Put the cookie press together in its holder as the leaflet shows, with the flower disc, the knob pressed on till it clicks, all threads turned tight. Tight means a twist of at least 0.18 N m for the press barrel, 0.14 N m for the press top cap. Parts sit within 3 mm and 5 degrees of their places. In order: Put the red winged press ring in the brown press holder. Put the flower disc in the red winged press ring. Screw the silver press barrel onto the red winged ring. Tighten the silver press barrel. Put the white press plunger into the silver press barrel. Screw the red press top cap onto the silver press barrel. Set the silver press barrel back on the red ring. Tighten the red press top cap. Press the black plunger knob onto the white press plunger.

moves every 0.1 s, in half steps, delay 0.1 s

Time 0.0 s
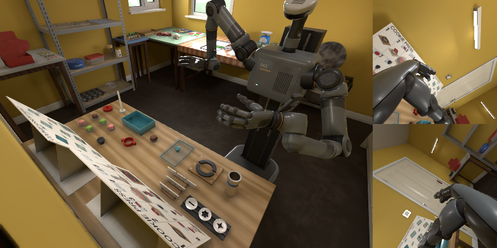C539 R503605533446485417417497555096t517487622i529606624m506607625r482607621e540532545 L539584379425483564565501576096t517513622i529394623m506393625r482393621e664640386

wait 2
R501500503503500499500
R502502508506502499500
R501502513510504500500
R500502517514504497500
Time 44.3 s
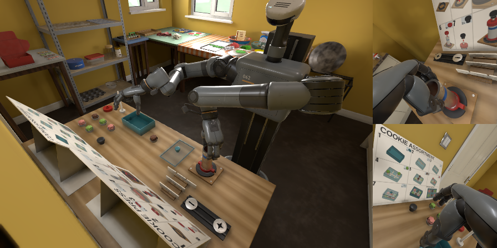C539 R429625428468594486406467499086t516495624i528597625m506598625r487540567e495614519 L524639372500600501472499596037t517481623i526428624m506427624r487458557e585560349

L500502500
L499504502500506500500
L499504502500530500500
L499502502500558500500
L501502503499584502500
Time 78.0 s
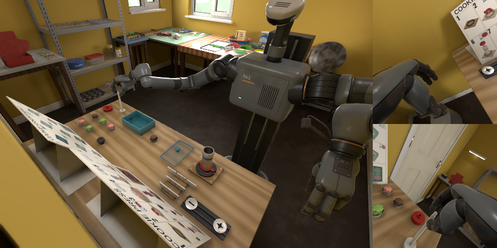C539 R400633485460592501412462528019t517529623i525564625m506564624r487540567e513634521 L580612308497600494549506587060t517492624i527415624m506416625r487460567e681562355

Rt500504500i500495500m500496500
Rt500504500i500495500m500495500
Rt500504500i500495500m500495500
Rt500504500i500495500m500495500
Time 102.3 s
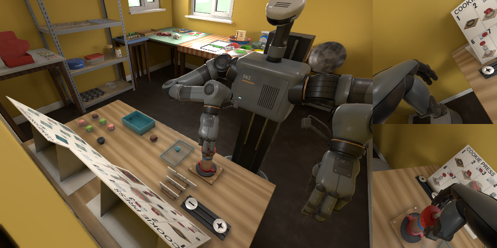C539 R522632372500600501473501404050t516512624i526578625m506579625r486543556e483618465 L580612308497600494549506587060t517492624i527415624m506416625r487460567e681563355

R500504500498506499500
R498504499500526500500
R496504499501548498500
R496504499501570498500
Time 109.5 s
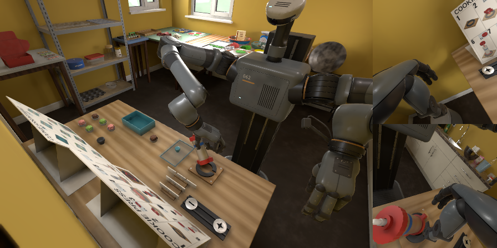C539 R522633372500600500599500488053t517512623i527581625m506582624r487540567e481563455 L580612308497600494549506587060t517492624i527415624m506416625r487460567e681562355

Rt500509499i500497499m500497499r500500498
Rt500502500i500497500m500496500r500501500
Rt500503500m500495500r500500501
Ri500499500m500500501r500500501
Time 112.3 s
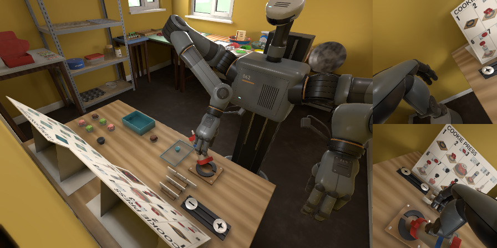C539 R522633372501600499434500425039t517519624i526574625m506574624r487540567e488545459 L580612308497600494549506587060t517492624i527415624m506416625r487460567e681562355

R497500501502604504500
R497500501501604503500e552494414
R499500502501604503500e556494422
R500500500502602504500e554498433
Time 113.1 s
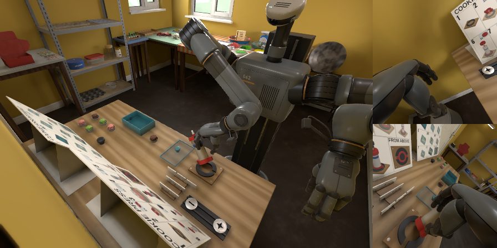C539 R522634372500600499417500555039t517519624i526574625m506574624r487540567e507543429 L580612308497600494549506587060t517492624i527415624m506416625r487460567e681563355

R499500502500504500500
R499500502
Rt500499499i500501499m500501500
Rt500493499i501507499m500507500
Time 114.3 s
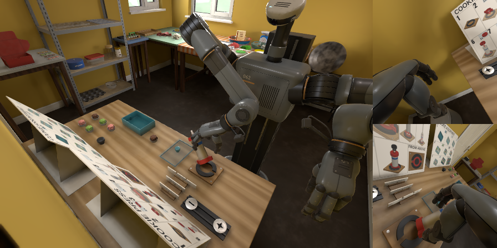C539 R522633372500600500402500519065t516506623i527587624m506587624r487540567e507540431 L580612308497600495549506587060t517492624i527415624m506416625r487460567e681562355

R502500501501398496500
R503500499501396496500
R504502501501396496500e446510589
R503502502501396496500
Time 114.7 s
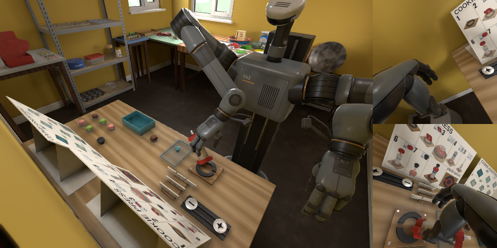C539 R522633372500600501416500446065t516506623i527587624m506587624r487540567e498538446 L580612308497600495549506587060t517492624i527415624m506416625r487460567e681562355

R503502502501396496500e453524592
R502502501499394494500
R500502500499398494500e483510566
R497500501498424496500
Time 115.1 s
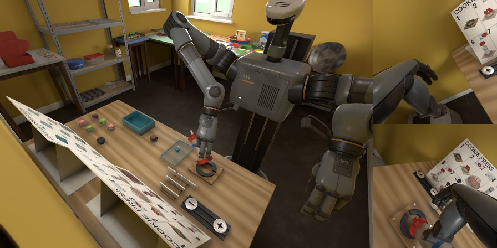C539 R522634372500600501478501402065t516506623i527587624m506587624r487540567e489542464 L580612308497600494549506587060t517492624i527415624m506416625r487460567e681562355

R498498499498454499500
R500498500501470498500
R499500502501472498500
R497500501501472498500e522470489
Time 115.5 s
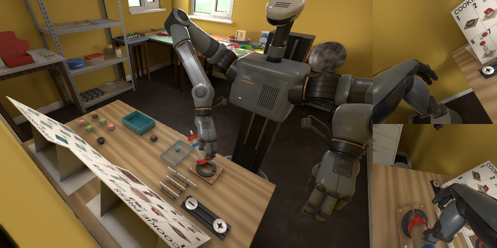C539 R522633372500600500514501401065t516506623i527587624m506587624r487540567e490540469 L580612308497600494549506587060t517492624i527415624m506416625r487460567e681563355

R497502501501472498500e535458478
R499500502501474498500
R497500501500474500500
R501498498499470502500e483518500
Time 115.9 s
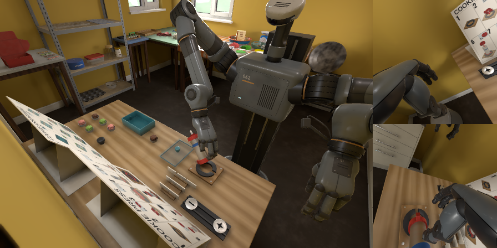C539 R522633372500600500534500406065t516506623i527587624m506587624r487540567e497532464 L580612308497600494549506587060t517492624i527415624m506416625r487460567e681563355

R506500502501468498500
R501500503501468498500
R498500503501470498500
R502500501500470500500
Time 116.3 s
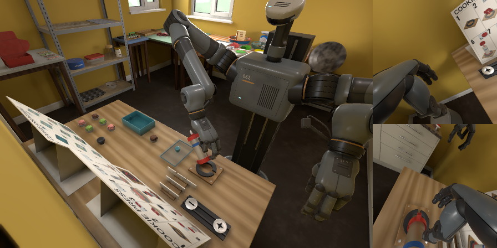C539 R522633372500600500554500416065t516506623i527587624m506587624r487540567e489541467 L580612308497600494549506587060t517492624i527415624m506416625r487460567e681562355

R504498498500470500500
R503500499501452498500e477548484
R500500500499424497500
R500498500501408496500e481562450
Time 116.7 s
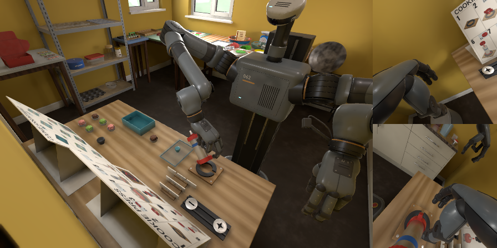C539 R522633373499600500577501436065t516506623i527587624m506587624r487540567e484551466 L581612308497600494549506587060t517492624i527415624m506416625r487460567e681562355

R498498499501410496500
R501498498499432497500
R501500498500468500500
R500500500502492501500
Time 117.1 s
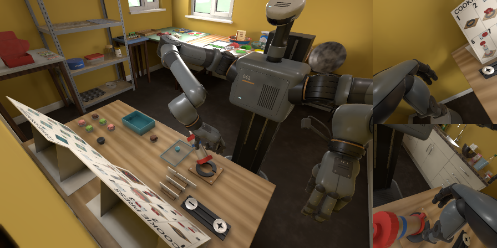C539 R522633372500600499599500487065t516506623i527587624m506587624r487540567e481562456 L580613308497600495549506587060t517492624i527415624m506416625r487460567e681562355

hold
hold
R500500500t500508500i499493500m500494500
Rt500513500i499488500m500489500
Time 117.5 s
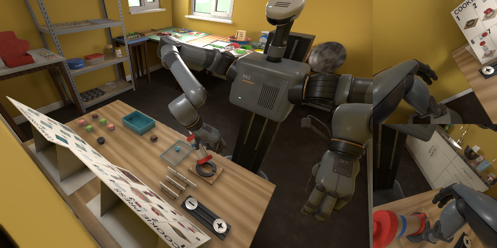C539 R522633373500600500599500488065t516506623i527587624m506587624r487540567e481563454 L580612308497600494549506587060t517492624i527415624m506416625r487460567e681562355

Ri499489500m500488500
Rt501505500i500498500m500499500
Rt500499500i500499500m500499500
Rt500499500m500499500
Rt500506499i500495500m500494499r500500499
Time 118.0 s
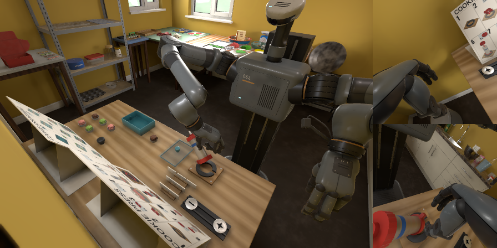C539 R522633373500600500599500488044t517517623i526577624m506578624r487540567e481563454 L580612308497600494549506587060t517492624i527415624m506416625r487460567e681562355

Rt500502500i500498500m500498500r500500501
Rt500504500i500499500m500498500r500499500
Rt500499500m500500501r500500501
R500500500500514500500e502488508
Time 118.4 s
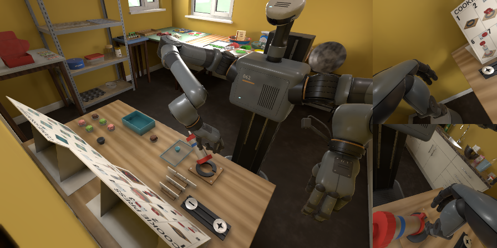C539 R522633373500600500599500487038t517520623i526574624m506574624r487540567e481563454 L580612308497600494549506587060t517492624i527415624m506416625r487460567e681562355

R500500500500538500500t500499500
R502500501499566502500
R501502503499588504500e509448560
R501502503501590503500
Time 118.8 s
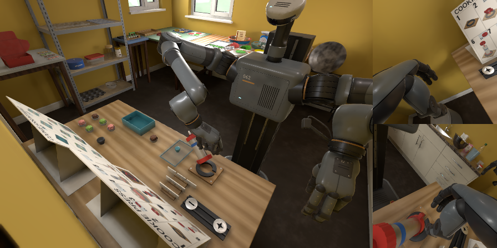C539 R522633372500600500592500461038t517519623i526574624m506574625r487540567e481559460 L580612308497600495549506587060t517492624i527415624m506416625r487460567e681562355

R500500500499578502500e530430531
R498500499499564502500
R498502499498558503500e563406490
R497502501498548503500e583398472
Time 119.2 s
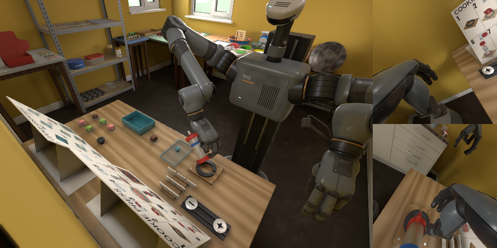C539 R522633372500600501556501417038t517519623i526574624m506574625r487540567e487545467 L580612308497600494549506587060t517492624i527415624m506416625r487460567e681562355

R502500504500532500500e545446488
R502498501500524500500e476524520
R497498501499524502500e452554535
R491498499497526501500
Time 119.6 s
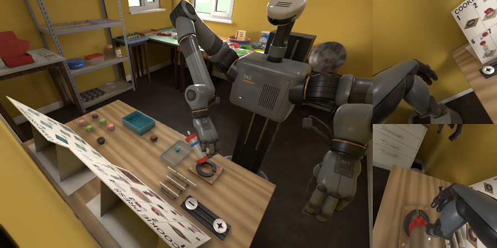C539 R523634372500600501533501406038t517519623i526574624m506574625r487540567e494535466 L581612308497600495549506587060t517492624i527415624m506416625r487460567e681562355

R498500499497524501500e471538517
R504498498499524502500e475538512
R504498498500524500500
R501500498500538500500e480536501
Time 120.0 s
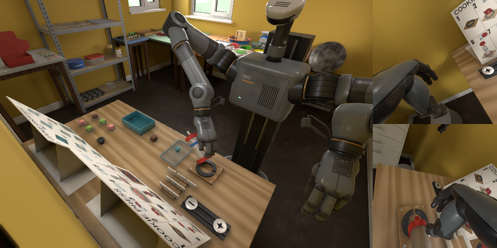C539 R522633372499600500514500401038t517519623i526574624m506574625r487540567e487544470 L580612308497600494549506587060t517492624i527415624m506416625r487460567e681562355

R498500499499570502500
R497500501499596502500
R501500498498604503500e515490425
R501500498499604504500
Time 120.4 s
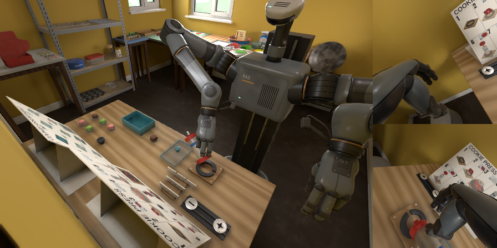C539 R522634373501600500467500406038t517519623i526574624m506574625r487540567e484550466 L580612309497600494549506587060t517492624i527415624m506416625r487460567e681562355

R498498499501604506500e541478402
R496500499501602506500
R497500501499604504500e549490408
R499500502501604503500e556490415
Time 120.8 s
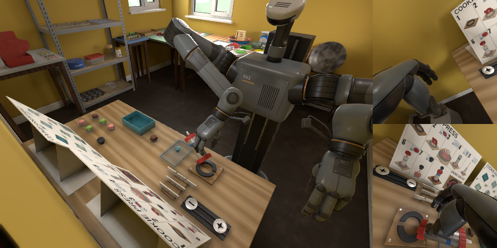C539 R522634372500600499411500455038t517519623i526574624m506574625r487540567e491546447 L580612308497600494549506587060t517492624i527415624m506416625r487460567e681563355

R499500502502604504500e556492427
R502500501502600504500
R502500501501592503500e544500450
R499500502502570501500e557474464
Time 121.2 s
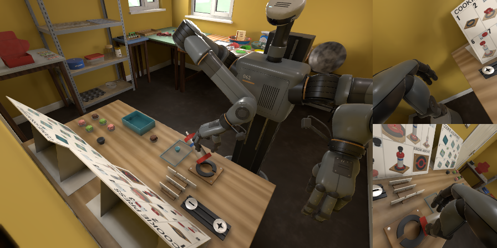C539 R522634372500600499404500529038t517519623i526574624m506574625r487540567e501546432 L580612308497600494549506587060t517492624i527415624m506416625r487460567e681562355

R499498502502536501500
hold
hold
hold
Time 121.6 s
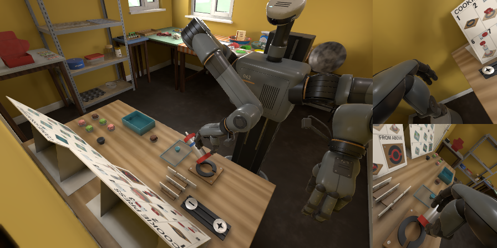C539 R522634372499600500419500558038t517519623i526574624m506574625r487540567e509543427 L581612308497600494549506587060t517492624i527415624m506416625r487460567e681562355

hold
Rt500499500i500501500m500501499
Rt500494500i501507500m500507499e506496499
R500500500500502500500t500488500i501512500m500512500
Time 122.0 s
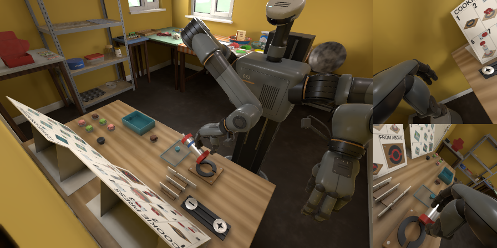C539 R522634372500600500419500558039t517519623i526574624m506574625r487540567e509543427 L580612308497600494549506587060t517492624i527415624m506416625r487460567e681562355

Rt500488500i501511500m500512500
R500498500500496500500
R500498500501474498500i500503500m500503500
R500498500499448497500
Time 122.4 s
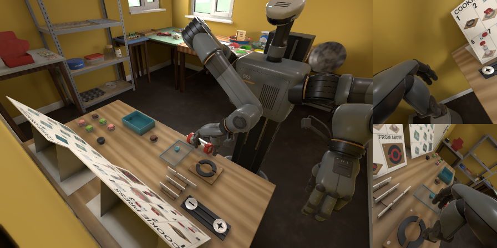C539 R522634372500600500418500558063t517507623i527586624m506587624r487540567e509542427 L580612308497600494549506587060t517492624i527415624m506416625r487460567e681562355

R499500502499422497500e484478537
R499500502501406498500
R502502501501398498500
R502502501501396496500e454490573
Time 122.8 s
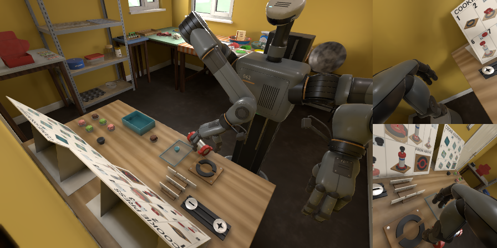C539 R522634372500600501400500509065t517506623i527587625m506588624r487540567e506539434 L580612308497600495549506587060t517492624i527415624m506416625r487460567e681562355

R503502502501396496500
R503502502501396496500
R503502502499396494500e449520594
R502500501499396494500
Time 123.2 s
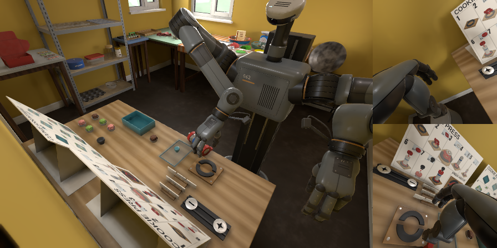C539 R522634372499600501423500436065t517506623i527587625m506588624r487540567e495539451 L580612308497600495549506587060t517492624i527415624m506416625r487460567e681562355

R502500501501396496500
R502502501501402496500e485510560
R498500499498424496500
R498500499499448497500
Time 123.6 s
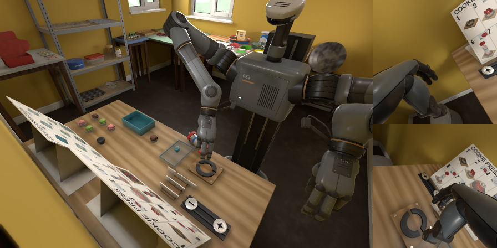C539 R522634373499600501488501401065t517506623i527587625m506588624r487540567e489542467 L580612309497600494549506587060t517492624i527415624m506416625r487460567e681563355

R497500501501460498500e521470495
R499500502501462498500
R501502503501462498500e579420450
R495500494497470501500e562440456
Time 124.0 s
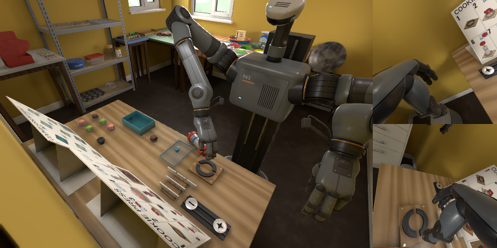C539 R522634373500600501523501403065t517506623i527587625m506588624r487540567e493536467 L580612308497600494549506587060t517492624i527415624m506416625r487460567e681562355

R495496494499476502500e485516504
R502502504503476499500e438562530
R500500510502476497500
R499498504501478498500
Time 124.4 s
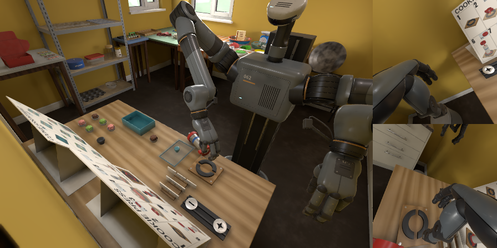C539 R522634372499600500543500410065t517506623i527587625m506588624r487540567e494536465 L581613308497600495549506587060t517492624i527415624m506416625r487460567e681563355

R504500501501480498500
R506500499500480500500
R503500499500478500500
R498498499501478498500
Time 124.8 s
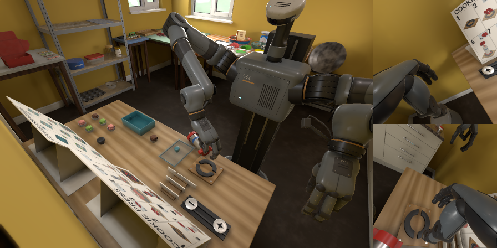C539 R522634372500600500556500417065t517506623i527587625m506588624r487540567e487545467 L580612308497600494549506587060t517492624i527415624m506416625r487460567e681562355

R499500502501480498500
R500500500500466500500
R503498499499434497500e479552471
R501498498501412496500
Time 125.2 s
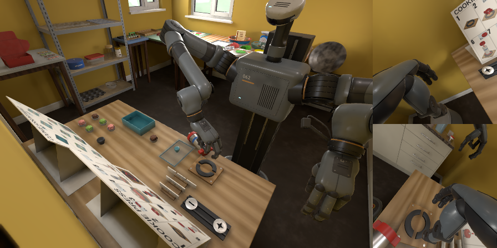C539 R522634373499600500571501429065t517506623i527587625m506588624r487540567e483551467 L580612308497600494549506587060t517492624i527415624m506416625r487460567e681562355

R499498497501410496500
R498500499499426497500e500536444
R502500501500460500500
R502498501500488500500
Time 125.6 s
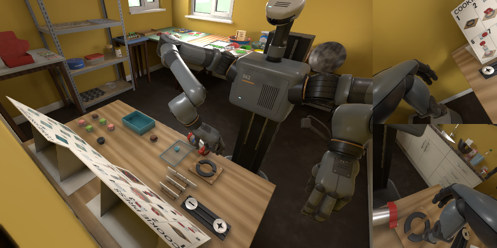C539 R522634372500600500598500482065t517506623i527587625m506588624r487540567e481562456 L580612308497600494549506587060t517492624i527415624m506416625r487460567e681562355

hold
hold
hold
Rt500504500i500498500m500498500
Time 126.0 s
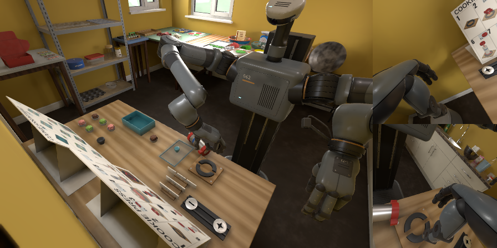C539 R522634373500600500599500487065t517506623i527587625m506588624r487540567e481563455 L580612308497600494549506587060t517492624i527415624m506416625r487460567e681562355

Rt500509500i499492500m500493500
Rt500513500i499488500m500488500
Rt500501500i500497500m500495500
Rt501506500i500498500m500498500r500500499
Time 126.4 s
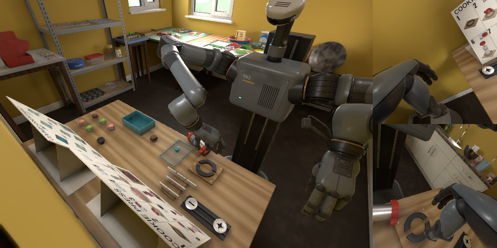C539 R522634373500600500599500487050t517514623i527580625m506581625r487540567e481563455 L580612308497600494549506587060t517492624i527415624m506416625r487460567e681562355

Rt500501500i500497500m500497500
Rt500503500i500495500m500495500
Rt500502500i500498500m500498500
Rt501511499i500495500m500496499r500500498
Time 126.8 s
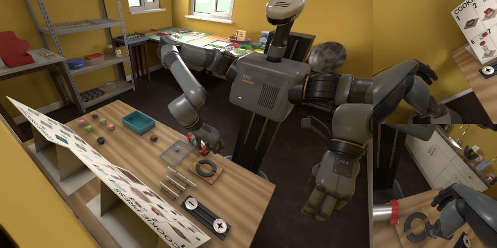C539 R522634372500600500599500487043t517517623i526576625m506576625r487540566e481563455 L580612308497600494549506587060t517492624i527415624m506416625r487460567e681562355

Rt500502500i500499500m500499500r500500501
Rt500505499i500496499m500496499r500500499
R502500501502520501500t499496501i500501500m500501501r500500501
R502502501502546501500
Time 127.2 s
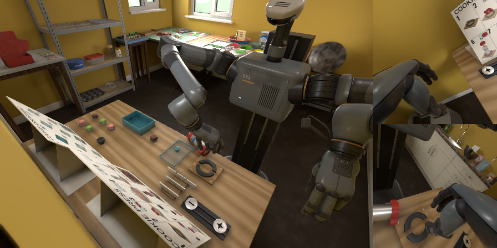C539 R522634372500600500599500487034t517522623i526573624m506573624r487540566e481563455 L580612308497600494549506587060t517492624i527415624m506416625r487460567e681562355

R501502503501574503500e502462553
R499502502499592504500t500499500
R499502502498586503500e521434546
R502502501499570502500
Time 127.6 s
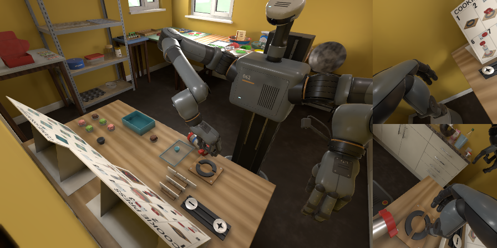C539 R521634372499600501581501441038t516519624i526574625m506574625r487540566e482555464 L580612308497600495549506587060t517492624i527415624m506416625r487460567e681562355

R498500499499560502500
R497500498499554502500e557414491
R496500499498546503500e563418483
R497498501498536503500e539454493
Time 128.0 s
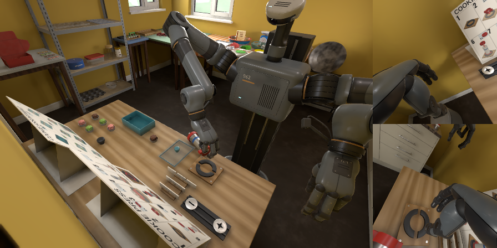C539 R522634372500600501547500411038t517519624i526574625m506575625r487540566e490540466 L580612308497600495549506587060t517492624i527415624m506416625r487460567e681562355

R503500502500530500500
R502502501500530500500
R498500499498532499500e456554525
R498498499497532501500e461552521
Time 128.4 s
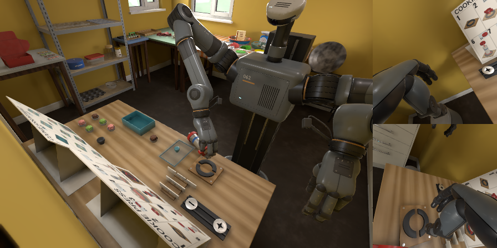C539 R522634372500600501524501403038t517519624i526574625m506575625r487540566e492537467 L580612308497600494549506587060t517492624i527415624m506416625r487460567e681563355

R501498498499540502500
R503500499499566502500
R501500498499590502500
R498500499498602503500
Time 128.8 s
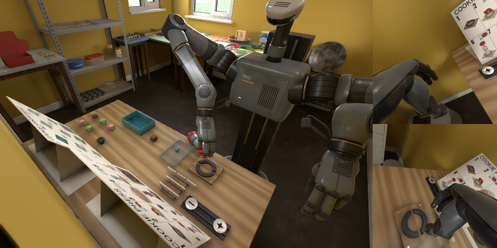C539 R522634373500600501489501401038t517519624i526574625m506575625r487540566e486546468 L580612308497600494549506587060t517492624i527415624m506416625r487460567e681562355

R496500499499604504500e529482413
R497500501499606504500
R498498499499604504500e550480403
R500500500502604504500
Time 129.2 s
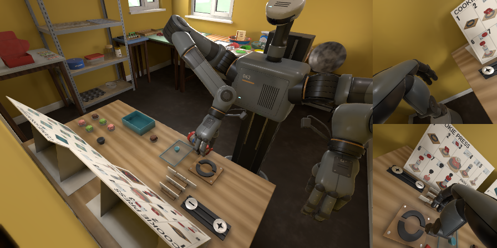C539 R521634372500600499423500436038t517519624i526574625m506575625r487540566e490544452 L580612308497600494549506587060t517492624i527415624m506416625r487460567e681562355

R499500502502604504500e554498416
R499500502502604504500e557496425
R499500502501602503500
R502500501501594503500e538510449
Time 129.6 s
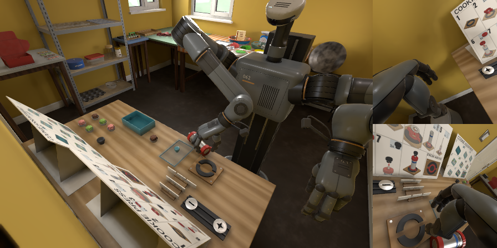C539 R521634372500600499400500507038t517519624i526574625m506575625r487540566e501543435 L580612308497600494549506587060t517492624i527415624m506416625r487460567e681563355

R501502503502576501500e547492460
R502498501502544501500
hold
hold
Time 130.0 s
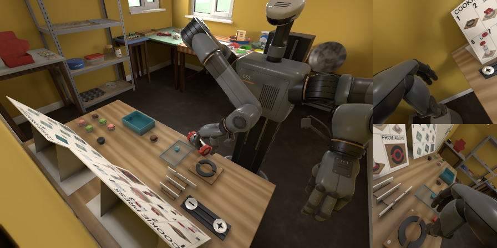C539 R522634372500600500418500558038t517519624i526574625m506575625r487540566e509542427 L580612308497600494549506587060t517492624i527415624m506416625r487460567e681562355

hold
Rt500496500i500504500m500503500
R500500500500502500500t500491500i501509500m500509500
R500500500t500487500i501513500m500512500e506496499
